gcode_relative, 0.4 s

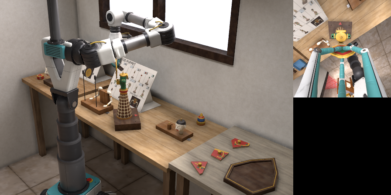R 322 -133 389, -3 -4 -100, -98 -18 4, 6, tips 0 -8 199, 7 5 200, -10 5 199. Base. Camera -1298 -1363 1104, 77 48 -42, 53 -85 0

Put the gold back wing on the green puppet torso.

G91 G1 X4.5 Y-2.5 Z-7.6 A-0.2 B0.5 C0.0 S0.0
